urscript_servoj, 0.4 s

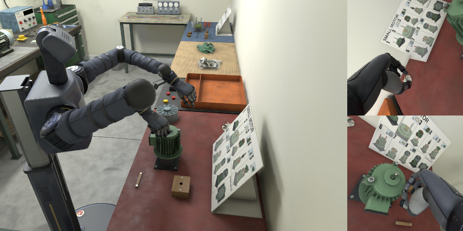R joints 123 20 -117 128 79 -86 136, 427 -89 166, 0 0 -100, 85 -53 0, 0, tips 17 36 106, 19 58 108, 7 44 67, -10 40 59, -21 40 54. L joints 95 50 -99 101 78 -32 -1, 622 131 176, 36 -6 -93, -53 81 -26, 7, tips 15 -31 124, 16 -63 125, 6 -43 74, -10 -41 66, -21 -39 59. Torso joints 692. Base. Camera 299 -1021 873, 17 83 -54, 98 -21 -1
servoj([2.1426, 0.3507, -2.0425, 2.2384, 1.3848, -1.5052, 2.3795]) # right
rq_move(255) # right
set_thumb([0.017, 0.036, 0.106]) # right
set_index([0.019, 0.058, 0.108]) # right
set_middle([0.007, 0.044, 0.067]) # right
set_ring([-0.010, 0.040, 0.059]) # right
set_little([-0.021, 0.040, 0.054]) # right
servoj([1.6660, 0.8649, -1.7225, 1.7626, 1.3597, -0.5630, -0.0105]) # left
rq_move(236) # left
set_thumb([0.015, -0.031, 0.124]) # left
set_index([0.016, -0.063, 0.125]) # left
set_middle([0.006, -0.043, 0.074]) # left
set_ring([-0.010, -0.041, 0.066]) # left
set_little([-0.021, -0.039, 0.059]) # left
set_torso([0.692])
set_base([0.000, 0.000, 0.0000])

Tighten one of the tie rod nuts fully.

servoj([2.1062, 0.2442, -2.0178, 2.0787, 1.6270, -1.6551, 2.6866]) # right
set_thumb([0.022, 0.064, 0.084]) # right
set_index([0.026, 0.029, 0.082]) # right
set_middle([0.007, 0.044, 0.063]) # right
set_ring([-0.010, 0.041, 0.057]) # right
set_little([-0.021, 0.041, 0.051]) # right
servoj([1.6669, 0.8655, -1.7223, 1.7648, 1.3583, -0.5635, -0.0083]) # left
rq_move(237) # left
set_thumb([0.014, -0.031, 0.124]) # left
set_ring([-0.010, -0.040, 0.065]) # left
set_base([0.000, 0.000, 0.0004])
